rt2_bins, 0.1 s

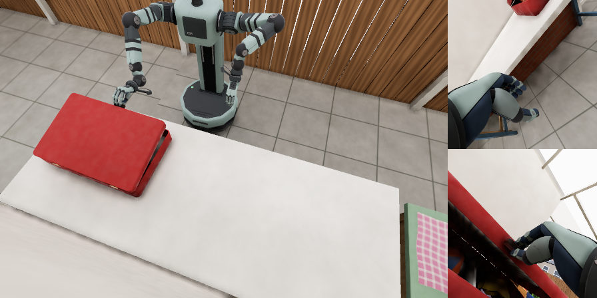R 751 -186 160, 93 -7 -37, 37 -4 93, 5, tips 13 27 105, 19 44 106, 4 45 105, -11 45 102. L 474 314 43, 0 -1 -100, -100 -1 0, 44, tips 13 -11 104, 18 -68 105, 3 -68 105, -10 -68 102. Base. Camera 1346 528 1082, -47 -13 -87, -27 96 0

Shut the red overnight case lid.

0 127 128 125 128 126 128 255 128 128 128 128 130 129 128 128 128 128 128 128 128 128 128 128 128 128 116 128 128 128 128 128 128 128 128 128 128 128 128 128 128 128
